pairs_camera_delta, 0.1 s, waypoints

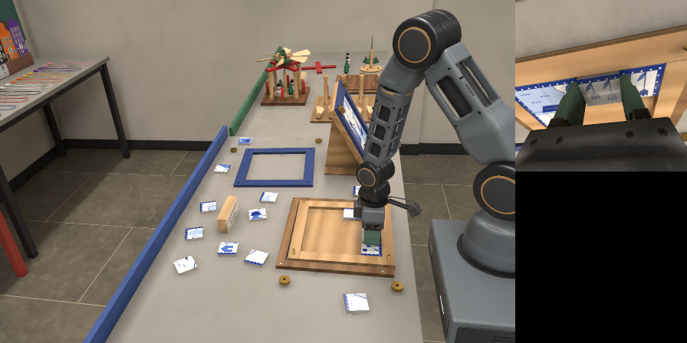R 298 161 1164, 8 86 50, -21 51 -84, 49. Base. Camera 775, -9 -86 -50

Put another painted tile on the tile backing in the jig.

position x=+0 y=+0 z=+0 rotation rx=+0.1 ry=+0.0 rz=+0.1 grip=+13 | base forward=+0 left=+0 turn_left=+0.1
